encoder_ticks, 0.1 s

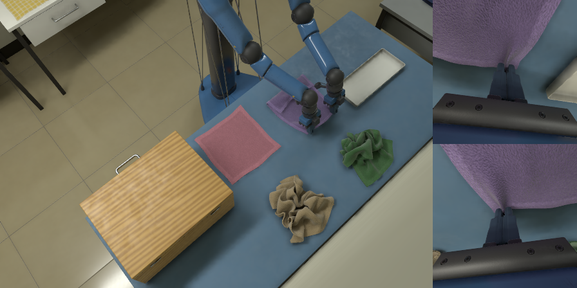R joints -14 33 44 -4 -63 16, 651 -85 844, 25 0 -97, 1 100 0, 4. L joints -15 34 42 -4 -62 16, 652 77 844, 25 0 -97, 0 100 0, 5. Torso joints 787. Base. Camera 1049 -875 2425, -37 23 -90, 65 76 -7
1886,2428,2543,2002,1332,2231,4,1877,2437,2528,2001,1337,2235,5,787,0,0,2048

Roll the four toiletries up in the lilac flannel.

1877,2348,2743,1996,1229,2233,4,1871,2353,2736,1999,1232,2233,7,787,0,0,2048
